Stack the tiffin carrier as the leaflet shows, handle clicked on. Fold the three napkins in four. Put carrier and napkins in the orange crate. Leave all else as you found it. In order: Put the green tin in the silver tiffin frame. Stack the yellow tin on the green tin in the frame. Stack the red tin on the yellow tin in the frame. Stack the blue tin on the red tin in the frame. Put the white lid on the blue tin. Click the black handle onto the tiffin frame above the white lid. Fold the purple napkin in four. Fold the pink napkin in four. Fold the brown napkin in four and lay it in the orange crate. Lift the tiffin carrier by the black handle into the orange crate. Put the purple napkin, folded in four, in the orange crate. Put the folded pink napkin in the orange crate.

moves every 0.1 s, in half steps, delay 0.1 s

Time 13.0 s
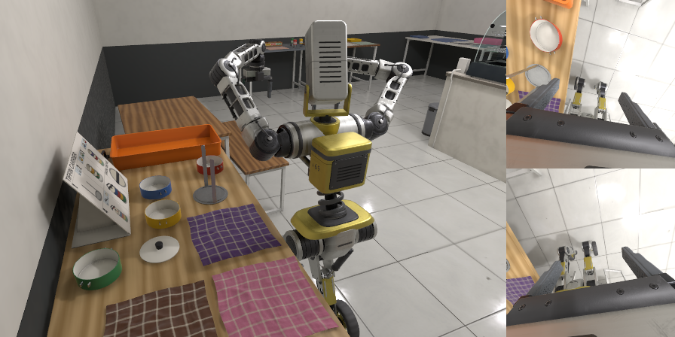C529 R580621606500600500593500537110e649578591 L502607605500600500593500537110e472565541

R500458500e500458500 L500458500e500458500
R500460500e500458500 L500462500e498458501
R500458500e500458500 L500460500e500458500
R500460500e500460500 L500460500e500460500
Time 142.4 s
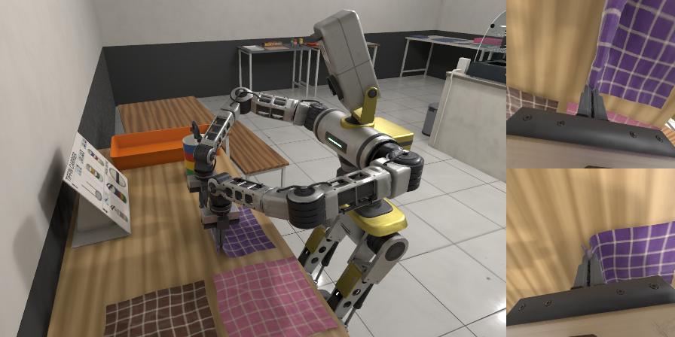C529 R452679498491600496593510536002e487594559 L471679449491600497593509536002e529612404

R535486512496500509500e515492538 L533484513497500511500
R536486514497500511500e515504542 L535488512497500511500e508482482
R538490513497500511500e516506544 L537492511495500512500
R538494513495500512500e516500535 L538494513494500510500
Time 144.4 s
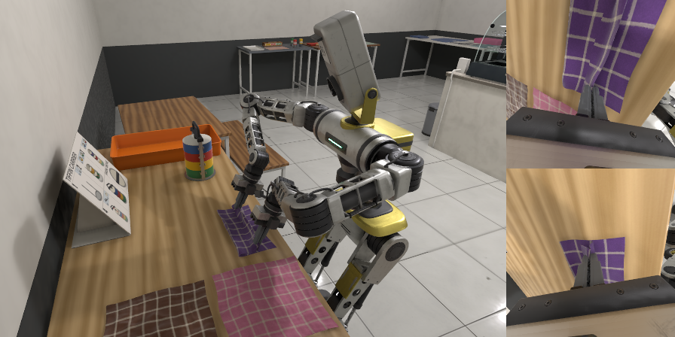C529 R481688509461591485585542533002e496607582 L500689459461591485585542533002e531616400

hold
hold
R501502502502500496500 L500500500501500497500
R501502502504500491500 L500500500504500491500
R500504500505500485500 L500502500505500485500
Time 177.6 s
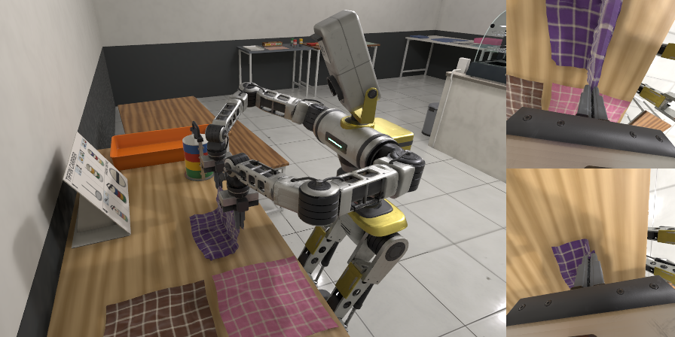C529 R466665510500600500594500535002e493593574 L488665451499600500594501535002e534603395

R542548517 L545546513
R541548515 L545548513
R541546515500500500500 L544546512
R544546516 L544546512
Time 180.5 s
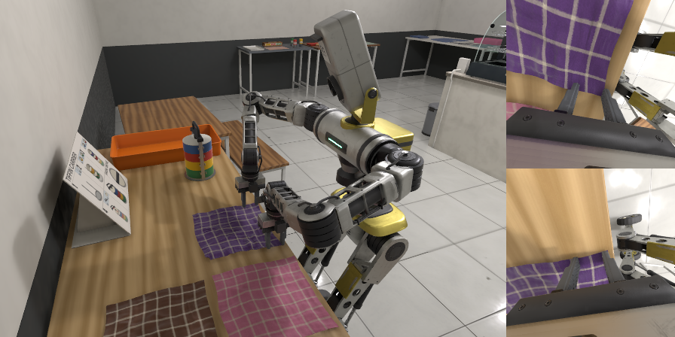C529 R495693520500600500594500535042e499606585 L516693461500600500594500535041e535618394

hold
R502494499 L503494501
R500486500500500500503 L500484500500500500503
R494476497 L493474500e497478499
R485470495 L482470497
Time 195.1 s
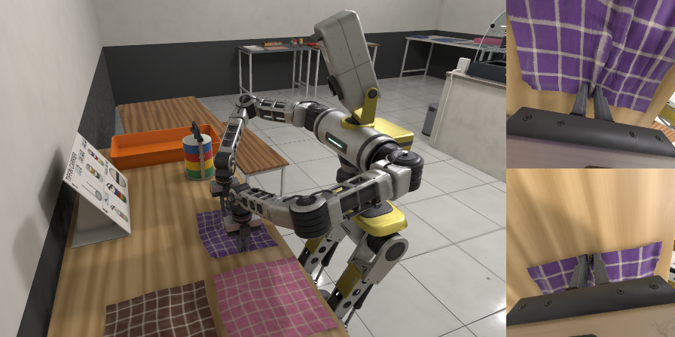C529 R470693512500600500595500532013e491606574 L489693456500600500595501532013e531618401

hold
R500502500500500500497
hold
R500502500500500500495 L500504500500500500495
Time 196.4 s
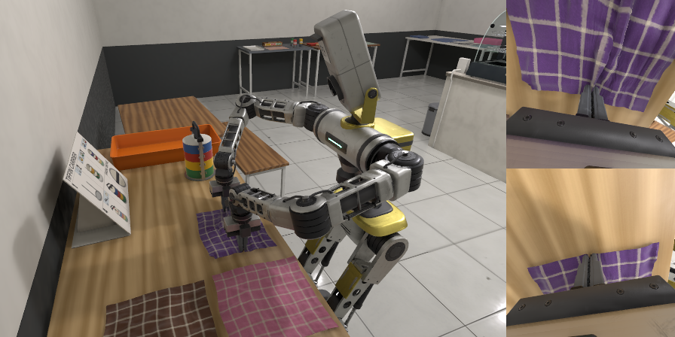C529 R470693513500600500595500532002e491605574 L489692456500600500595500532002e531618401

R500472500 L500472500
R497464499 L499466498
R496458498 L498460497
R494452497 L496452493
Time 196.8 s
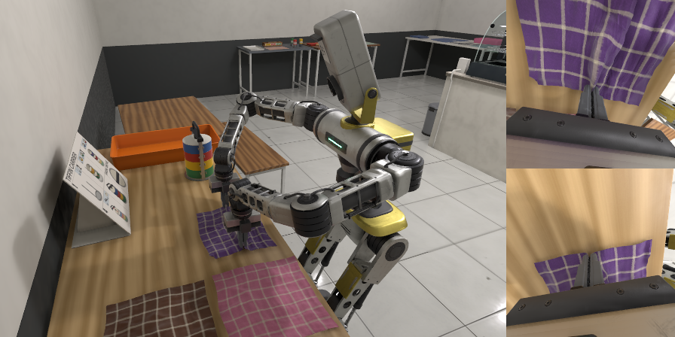C529 R470687513500600500595500532002e492603575 L489687456500600500595500532002e531615400

R488446495 L493446492e500468496
R486444492 L492444491499498498500e500462496
R485444490500498500500e501480497 L490444490
R482446489e500478496 L488448486
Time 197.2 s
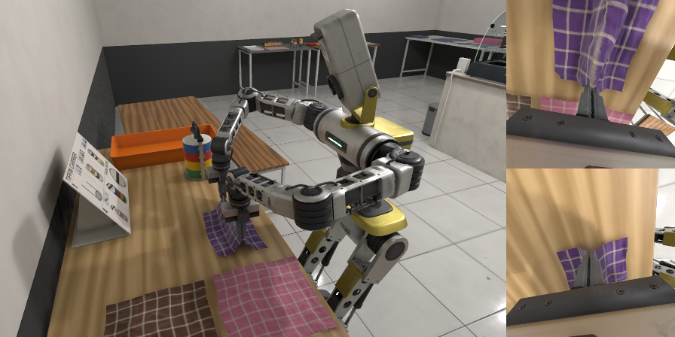C529 R468676512500600500595500532002e493599576 L487676455500600500595500532002e532608399

R479446487500498500500e496472486 L483446487500498500500
R475456485 L478454483
R467460482500498500500 L470458480
R463470480 L466470478
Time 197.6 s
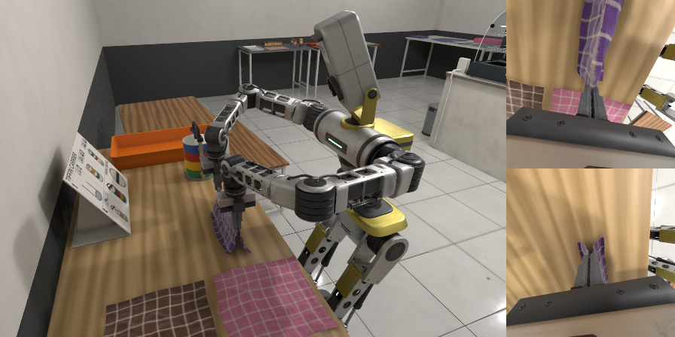C529 R464665509500600500594500534002e492594573 L484665452500600500594500534002e532603398

R465480479 L467480480500498500500
R469488483 L471486482
R473490486 L476490486
R481492490 L482494489
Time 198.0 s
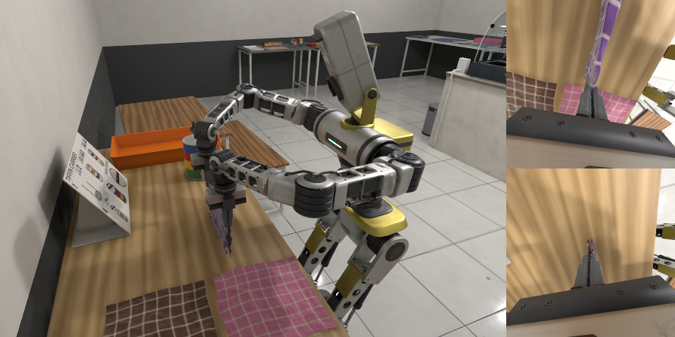C529 R457660505500600500594500534002e490593568 L478660447501600500594499534002e531601400

R486494492 L486494492
L493496495
hold
hold
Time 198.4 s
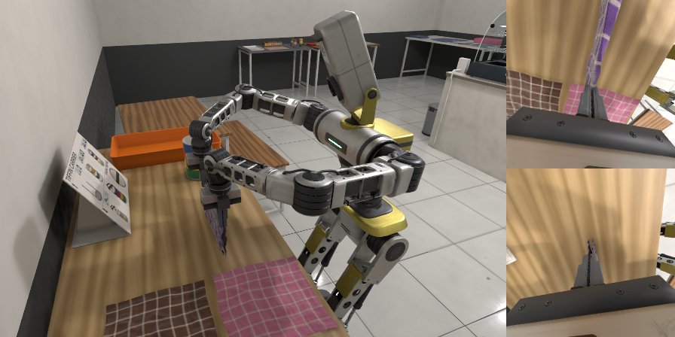C529 R453658503500600500594500534002e489593565 L474658445501600500594499535002e531601401

hold
R500500500500498500500
hold
hold
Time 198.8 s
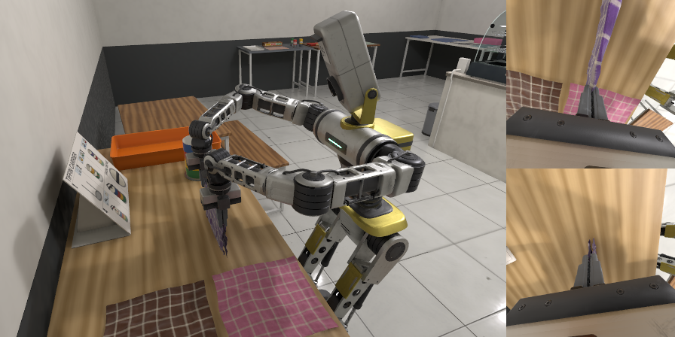C529 R453658503500600500594500534002e489593565 L474658445500600500594500534002e531601401

hold
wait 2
R503506501499500503500 L503506501499500503500
R506512503499500505500 L508512502499500505500
R515518505497500506500 L514518504497500506500
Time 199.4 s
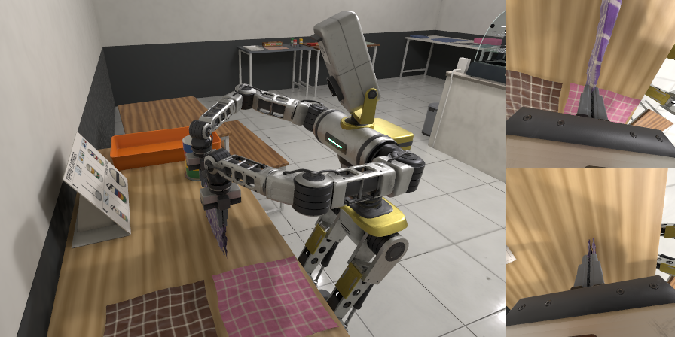C529 R453659503499600500594501535002e489593565 L475659445500600500594500534002e531601400

R518522508498500508500 L517522506496500509500
R521528509497500511500 L524528509497500511500
R527532510495500512500 L527532510495500512500
R529532511495500515500 L529532511495500515500
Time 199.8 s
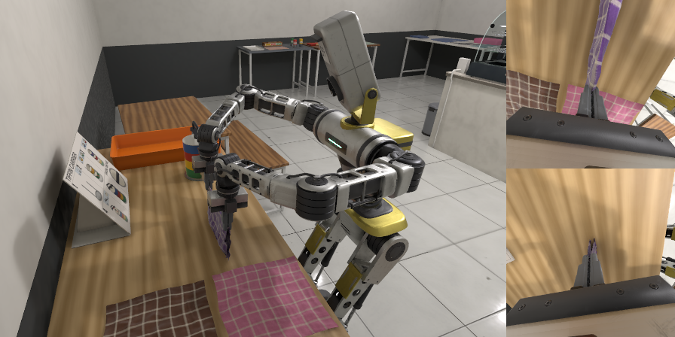C529 R457664504493600498593507535002e491594570 L478663447493600498594507534002e533602397

R530532512495500515500 L530532512495500515500
R532532511495500515500 L531532510495500515500
R532532511495500515500 L531532510495500515500e505502493
R529532511495500515500e513510522 L531530510495500515500
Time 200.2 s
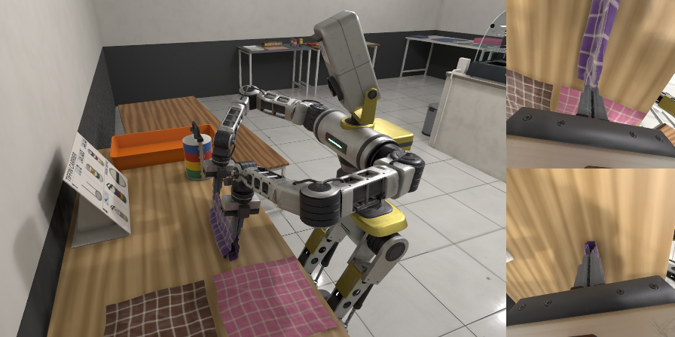C529 R463670507484599494592517535002e494597577 L484670449484599494592517534002e534604394

R529532511495500515500 L530530512495500515500
R529530511495500515500 L529530511495500515500
R530530512495500515500 L529530511495500515500
R529526511493500516500 L529528511495500515500
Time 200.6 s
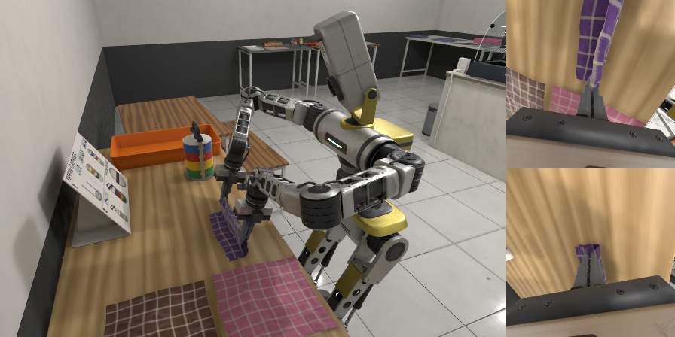C529 R469676509473596490590529534002e497600582 L490676451473596490590529533002e535606394

R527526510494500517500 L528528509493500516500
R527526510494500517500 L526526508493500516500
R526524508494500517500 L526524508494500517500
R526522508494500517500 L527524510494500517500
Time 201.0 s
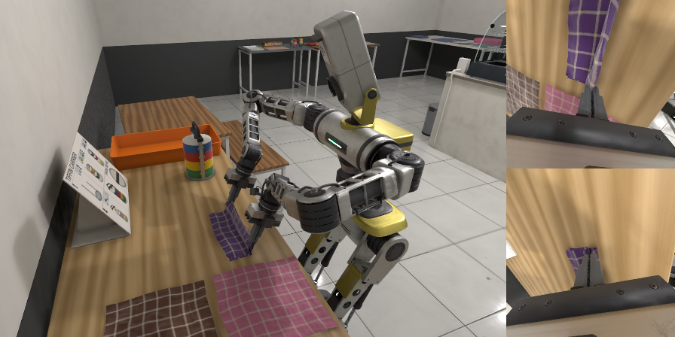C529 R476683511461591485585542532002e499605586 L497683454461591485585542531002e534609395

R526522508496500516500 L527522510493500516500
R522518510495500515500 L523518508494500513500
R518514508495500512500e513524515 L520514507495500512500
R515508505496500509500e512522509 L515510505496500509500
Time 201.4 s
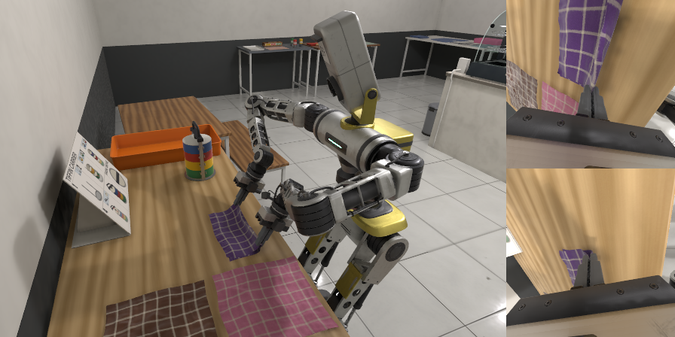C529 R481688513450585482579553530002e502611589 L502687456451585482580553529002e532614399

R511506503497500506500 L512506505497500506500
hold
L503500501501500502500
hold
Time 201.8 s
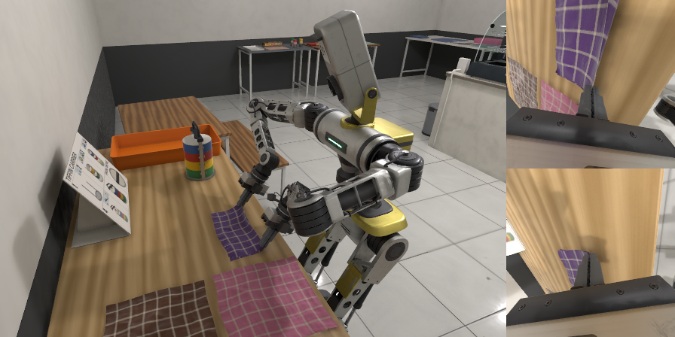C529 R484689514446582480577557529002e503614590 L505689457446582480577557528002e531616401

hold
hold
R497498499500500500510 L497498499500500500510
R495496499500500500522 L494496497500500500522
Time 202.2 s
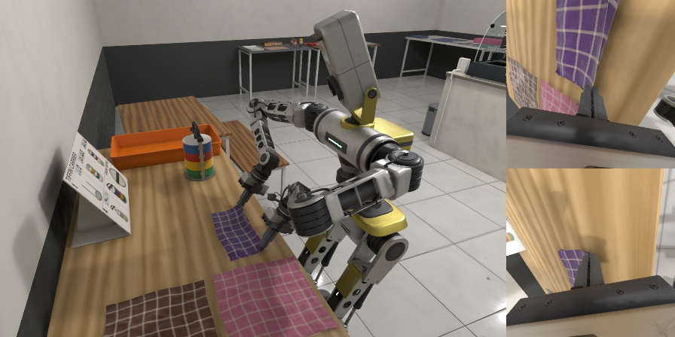C529 R484689514446582480577557529002e503614590 L505689457446582480577557528002e531616401

R492494498 L491494496
R492492498502500499500 L491492496499500498500
R501488502504500491500 L501488502504500491500
R512482505506500483500 L513482506508500482500
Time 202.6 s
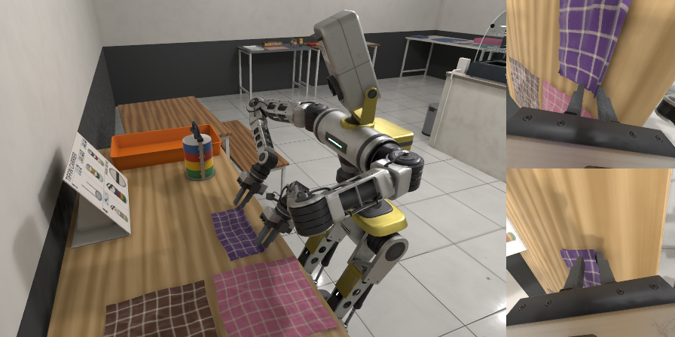C529 R482688514447582480577557529024e503613590 L503688456446582480577557528024e531615400

R523476508509500476500 L523478508508500474500
R527476510510500473500 L527476510509500472500
R517484506508500482500 L517484506506500483500
R508494502 L506494503503500494500
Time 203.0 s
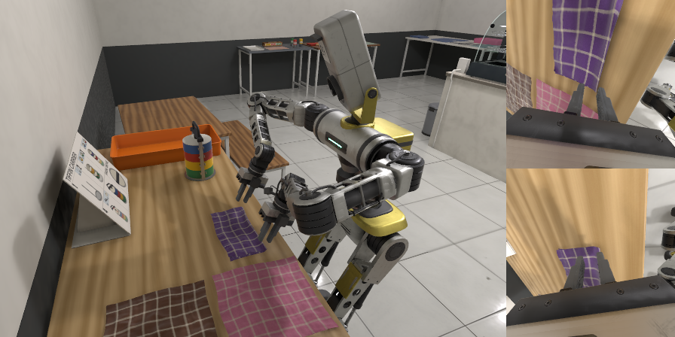C529 R486683515460591485585542532024e504608591 L507683458461591485585542531024e533611397

hold
L500500500
hold
R499500498501502497500 L502500499501498497500
R497498499500504493503 L503498501502494496503
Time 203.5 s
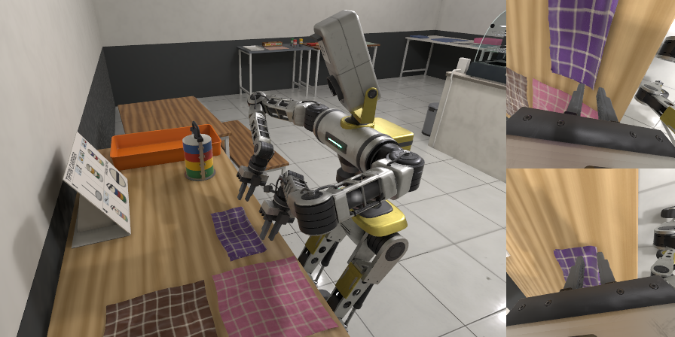C529 R487682516463592487586539532024e504608591 L508682458463592487586539532024e533611396

R496496500499508491500 L501496502505492493500
R496496500501510490504 L502496503506490490503
R496494500504512486500 L505494504507486489500
R495492499504514484503 L505494504508484486504
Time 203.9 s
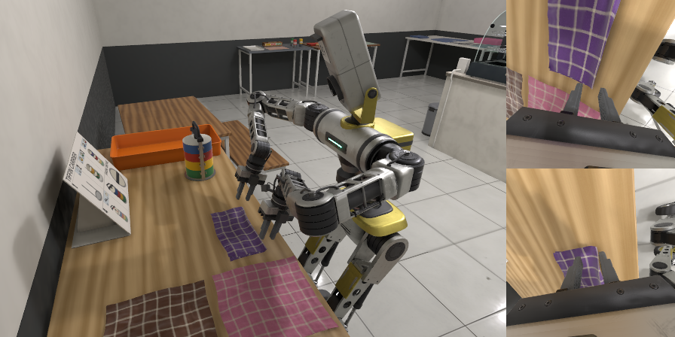C529 R487682516468594489590534528031e503607590 L509682458469594488586533538030e534611396

R495492499503516482500 L505494504510482485500
R495492499503516482503 L506494506509482483503e501496497
R495492499502514483500 L506492506509482483500
R495492499502514483504 L504490507510484485503
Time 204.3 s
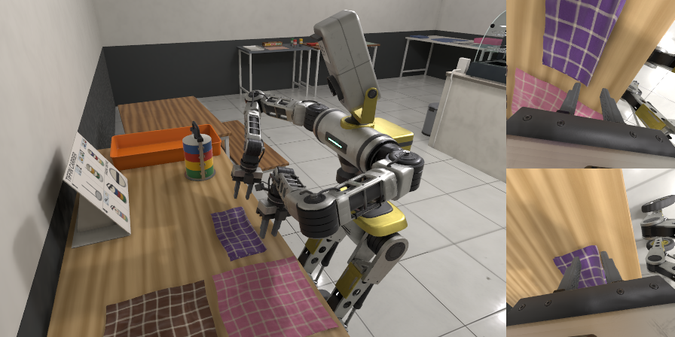C529 R485680515480598495596521519037e500605587 L510681459481598491584521550037e534612395

R495492499503516482500 L506492506510484485500
R495492499503516482500 L505494504510482485503
R496492500503512485500 L505494504508484486500
R496494500502510487503 L505494504506488490500
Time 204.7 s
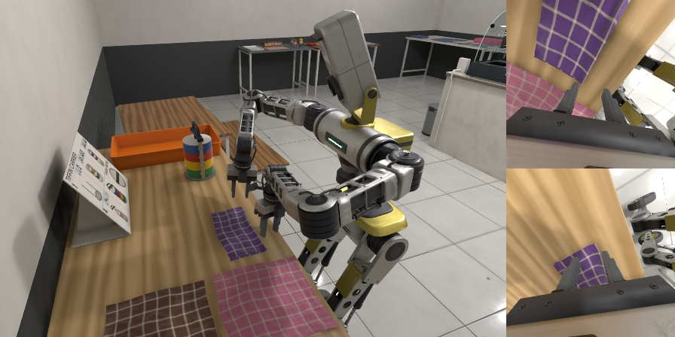C529 R484678515492600498599508508041e498604585 L511679461493600496578508562043e535612394

R497496499502508492500 L502496503505492493500
R497496499501506495500 L501498502503494494500
L501498502502496496500
hold
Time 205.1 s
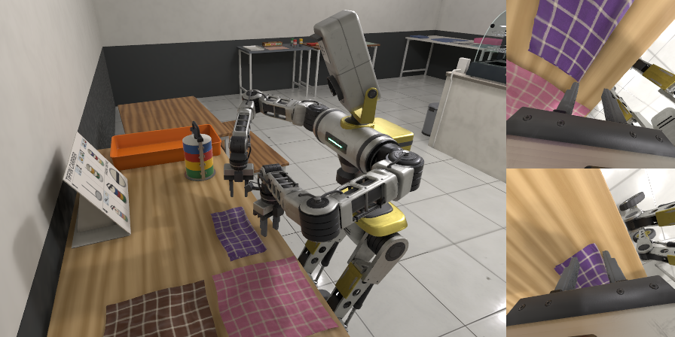C529 R484677515499600500600501502044e497603584 L512678461500600500574500567043e535613394

L500500500
hold
hold
R496500498500504500500e497492495 L500500500500496500500
R494500494500508500500 L498500501500492500500
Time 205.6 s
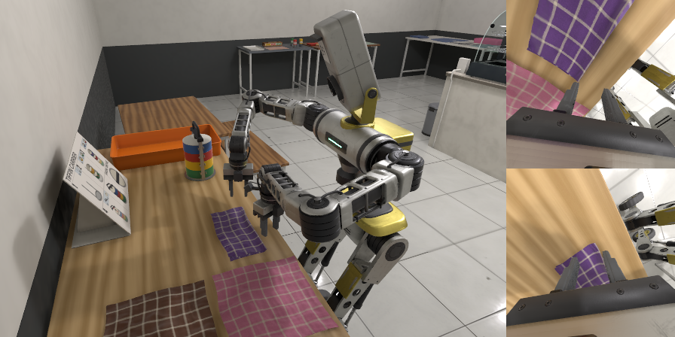C529 R484677515499600500600501502044e497603584 L512678461500600500573500568043e535613394

R490502490500512500500 L498500504500488500500
R486502487499516498500 L497500506500486500500
R482500485499520498500 L495502507500480500500
R480500482500524500500 L494502506500476500500
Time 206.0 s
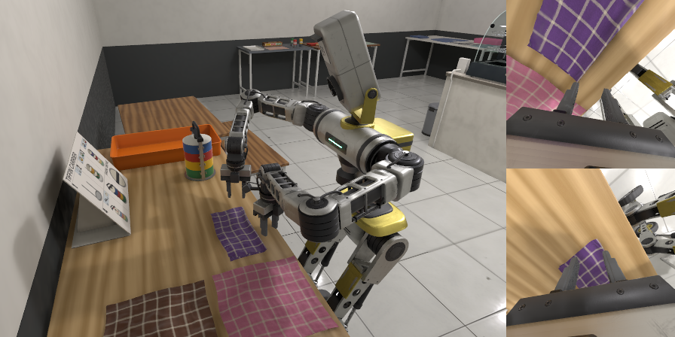C529 R481677513500600500600500493044e496602581 L511678462500600500568500573043e535614394

R480502482500526500500 L494502506500474500500
R478502483500526500500 L495500507500476500500
R476500482500524500500 L495500507500476500500
R477500481500524500500 L495500507500474500500
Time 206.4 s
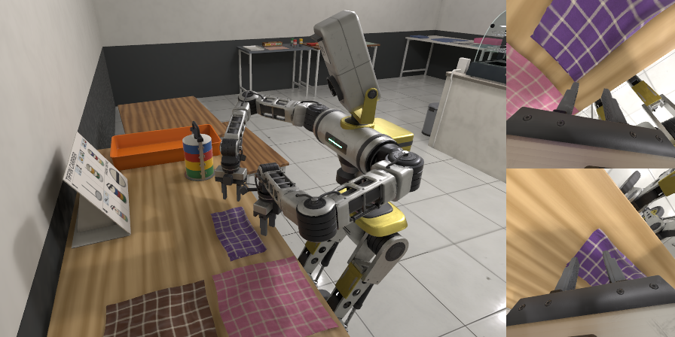C529 R477678509500600500597500475044e493603577 L510678464500600500553500585043e534615396

R477500481500526500500 L494502506500474500500
R477502481500526500500 L495502507500476500503
R477502481500524500500 L495500507500476500500
R479502480500524500500 L493500508500474500500
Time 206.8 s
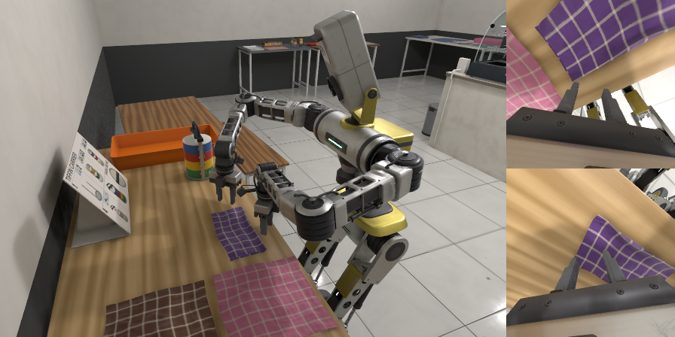C529 R472678505500600500589500455044e491603572 L509678465500600500535500594046e533616397

R477500481501526502500 L493502508500474500500
R477500481501526502500 L495502507500476500500e494496510
R477500481500524500500 L495500507500476500500
R478500483498524501503 L495500507500474500500
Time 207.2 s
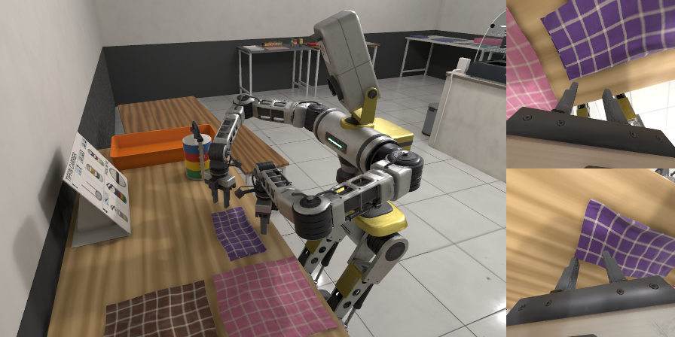C529 R467678501500600500581500441044e488603567 L508678467500600500519500598046e532616399

R480502482498526501500 L493502508500474500500
R481502479500526500500 L492502509500476500500
R485504474500526500500 L488506516498476501500
R489508469500524500500 L483510522499476503500
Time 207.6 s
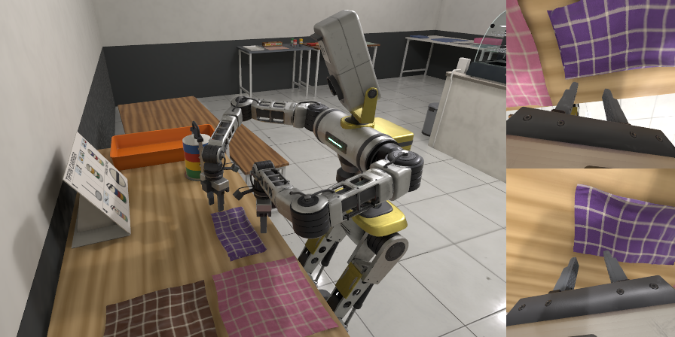C529 R463678496500600500567500425047e487604562 L506679469500600500498500600046e531616401

R498514460501524497500 L478514529500476504500
R507518452503524494500e488504443 L472516535500476507500
R516522444503524494500e487506438 L467520540498476508500
R520522442504522495500e491512441 L467520542498476508500
